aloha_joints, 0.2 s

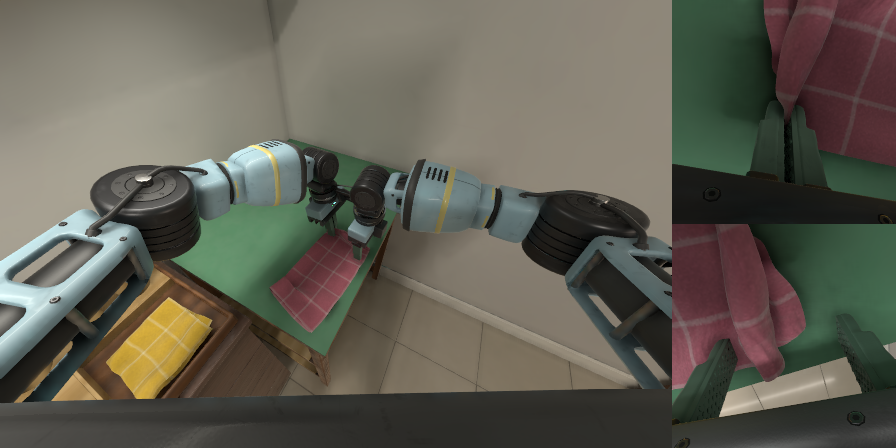R joints 103 20 -93 83 75 -82 8, 550 -88 17, 6 -5 -100, 83 -55 8, 75. L joints 111 1 -107 49 108 -72 -79, 595 1 23, -9 -14 -99, -83 56 0, 3. Torso joints 414. Base. Camera 187 -1 518, 66 -1 -75, -2 -100 0
[1.934, 0.017, -1.863, 0.849, 1.877, -1.255, -1.385, 0.03, 1.806, 0.347, -1.621, 1.440, 1.305, -1.438, 0.135, 0.68, 0.414, 0.000, 0.000, 0.000]

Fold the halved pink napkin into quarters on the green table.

[1.931, 0.016, -1.865, 0.846, 1.876, -1.254, -1.386, 0.04, 1.803, 0.346, -1.611, 1.409, 1.321, -1.435, 0.101, 0.68, 0.414, 0.000, 0.000, 0.000]
